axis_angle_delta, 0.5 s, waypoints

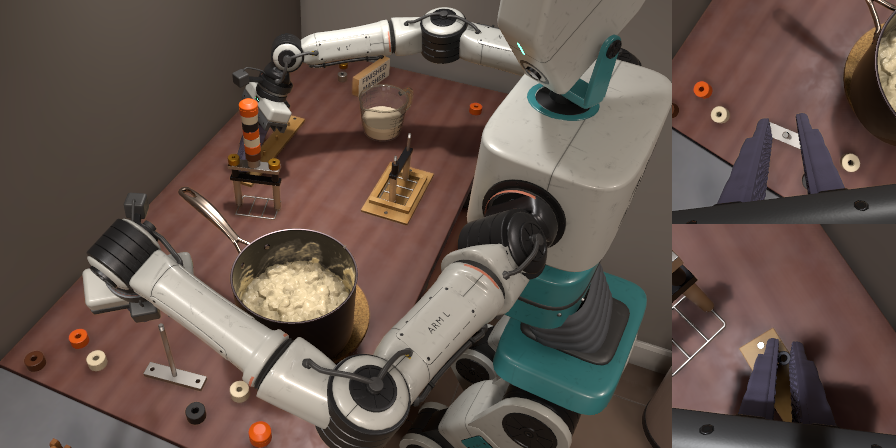R 671 27 31, 23 37 -90, 85 -53 0, 13. L 453 491 171, 31 -31 -90, -69 -72 0, 26. Base. Camera -90 881 941, 38 -61 -69, -85 -53 0

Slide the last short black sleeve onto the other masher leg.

right position: -3.5 -1.7 3.3; rotation: 0.25 -0.20 -0.95 0.4; gripper: 0.0
left position: -0.1 -0.1 0.0; rotation: -0.21 -0.71 0.68 0.5
base: 0.0 0.0 0.0
